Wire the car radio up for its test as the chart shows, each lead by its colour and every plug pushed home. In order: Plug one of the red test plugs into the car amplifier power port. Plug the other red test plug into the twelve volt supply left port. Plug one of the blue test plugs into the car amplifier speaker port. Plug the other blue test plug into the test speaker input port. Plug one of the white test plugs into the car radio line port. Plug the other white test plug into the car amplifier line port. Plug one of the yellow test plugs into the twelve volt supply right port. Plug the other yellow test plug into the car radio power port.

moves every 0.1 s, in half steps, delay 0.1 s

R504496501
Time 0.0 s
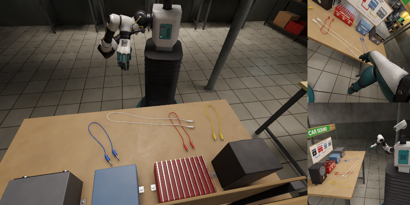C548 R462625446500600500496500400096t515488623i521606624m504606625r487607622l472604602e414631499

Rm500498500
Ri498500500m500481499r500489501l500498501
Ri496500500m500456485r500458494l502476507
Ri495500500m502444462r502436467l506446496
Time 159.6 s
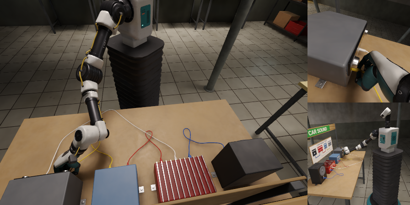C548 R414671294505590457401500488000t515534606i519554609m507545562r490543555l478542551e422611397

R503490505t501505497i501493496
Rt500499500i500501500
R503488505t499497500i500503500
R501480508t499495499i500504499
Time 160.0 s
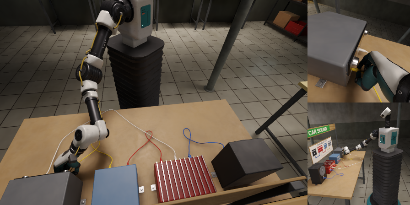C548 R414671294505590457401500488002t515534607i518555610m507545562r490543555l478542551e422610397

R498468514t499484500i498519498m500499505r500498504l500499504
R494454525t499481507i496528504m500498507r500499503l500499503
R492450537t500486506i497522505m500498507r500498507l501498506
R492462547t500491504m500500506r500499504l500500503
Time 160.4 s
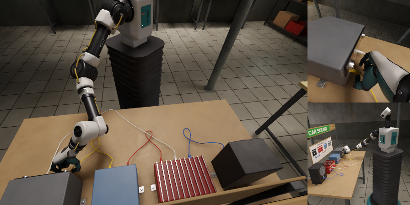C548 R413665297505590457401500488024t514519609i517573610m507544567r490542558l478541553e414607398

R494480550t500496501i500501501m500500505l500500503
R496492536r500500502l500500502
Rt501499501
R501496504r500500502
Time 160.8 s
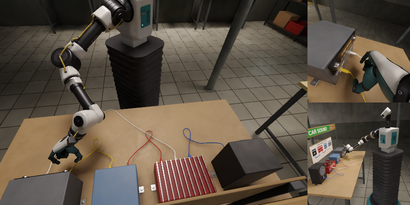C548 R412661306505590456401500488038t514511613i515583614m507543573r490541563l478540557e400593399

Rt501500500r500500502l500500501
hold
Rr500500502
Rl501499501
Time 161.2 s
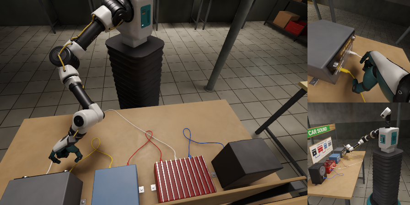C548 R412661306505590457401500488038t515511613i515583614m507543574r490540566l478540559e399592399

hold
R505494505
R519484517
R537474532
R559468550
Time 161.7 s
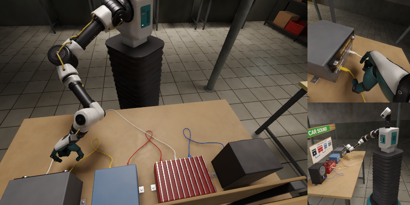C548 R414659308505590457401500488038t515511613i515583614m507543574r490540566l479539560e399590398

R574466565
R585468575
R583472572
R567482560
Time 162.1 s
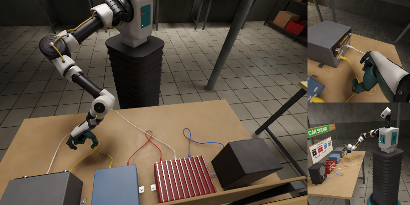C548 R429654321505590456401500488038t515511613i515583614m507543574r490540566l479539560e397579394

R550490543
R530496525
R516496513
hold
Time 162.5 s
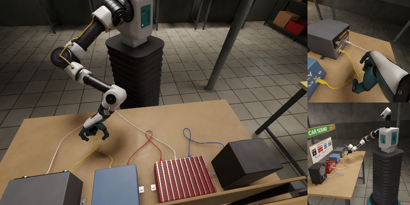C548 R438652328505590457401500488038t515511613i515583614m507543574r490540566l479539560e399594401

hold
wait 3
R502500500
hold
hold
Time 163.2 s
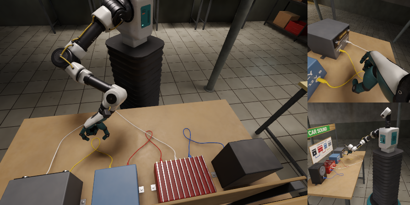C548 R438652328505590457401500488038t515511613i515583614m507543574r490540566l479539560e399595401

hold
hold
hold
hold
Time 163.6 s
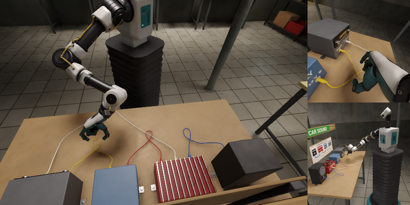C548 R438652328505590457401500488038t515511613i515583614m507543574r490540566l479539560e399596401

hold
hold
hold
hold
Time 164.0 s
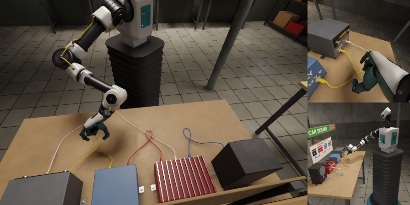C548 R438652328505590457401500488038t515511613i515583614m507543574r490540566l479539560e399596401

done
